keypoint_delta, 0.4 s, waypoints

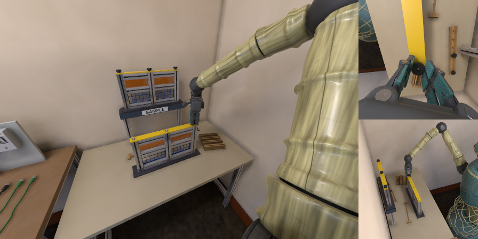R 96 396 669, -1 100 2, -3 -2 100, 29. Base. Head -31 30. Camera 679, 0 50 87, 100 0 0

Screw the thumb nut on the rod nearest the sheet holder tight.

R499499499501501489500500512 B500500500
